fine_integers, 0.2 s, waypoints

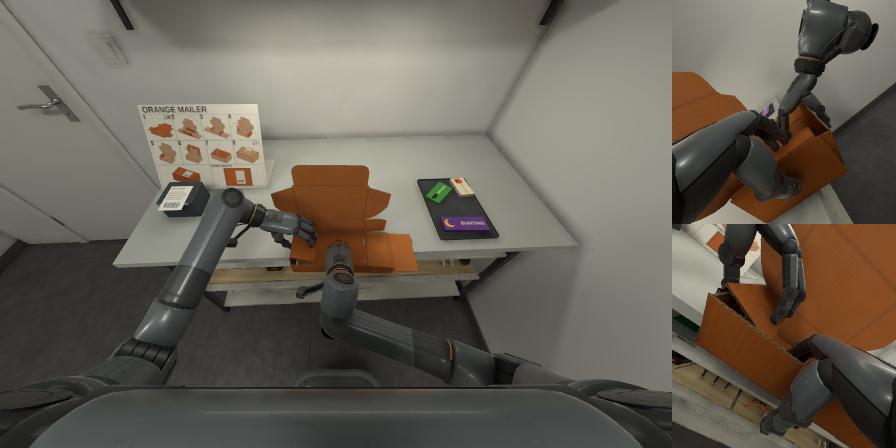R 444 3 826, 24 -1 -97, 97 -3 24, 80, tips 17 -2 124, 28 95 125, 6 95 124, -17 95 121. L 489 108 881, 1 -32 -95, 1 95 -32, 52, tips 17 -15 124, 27 -83 124, 6 -85 124, -16 -80 121. Base. Head 0 52. Camera 121 0 1445, 62 0 -79, 0 -100 0
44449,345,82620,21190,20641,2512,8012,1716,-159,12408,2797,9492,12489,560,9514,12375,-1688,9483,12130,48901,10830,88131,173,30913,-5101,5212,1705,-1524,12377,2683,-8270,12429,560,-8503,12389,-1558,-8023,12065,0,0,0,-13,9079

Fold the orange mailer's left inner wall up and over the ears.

44610,250,82184,21628,21257,1535,8025,1728,-103,12366,2752,9411,12485,560,9463,12483,-1639,9443,12125,48891,10596,87203,154,31105,-4439,3743,1700,-1554,12370,2689,-7882,12447,560,-8150,12425,-1558,-7934,12083,7,2,1,-19,9069
